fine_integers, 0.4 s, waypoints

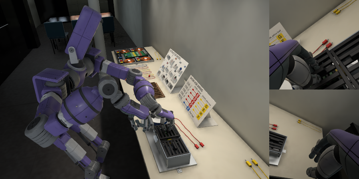R 538 -325 368, -1 0 -100, 99 15 -1, 20, tips 15 29 124, 24 65 125, 7 64 125, -10 40 66. L 615 -33 126, 0 -1 -100, -90 -44 1, 5, tips 16 -37 124, 24 -57 125, 6 -57 125, -10 -43 55. Base. Camera 701 -896 883, -26 83 -49, 96 26 -6
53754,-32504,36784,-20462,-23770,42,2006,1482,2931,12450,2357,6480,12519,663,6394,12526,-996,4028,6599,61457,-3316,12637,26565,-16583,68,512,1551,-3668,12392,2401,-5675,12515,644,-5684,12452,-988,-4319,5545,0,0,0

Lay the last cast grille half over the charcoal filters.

53775,-32529,36768,-20438,-23796,39,2042,1509,2925,12410,2404,6492,12520,662,6465,12467,-1021,4054,6584,61378,-3518,11782,26126,-16304,658,0,1718,-5180,11873,2251,-4906,12231,580,-4929,12064,-986,-4323,5538,0,11,1
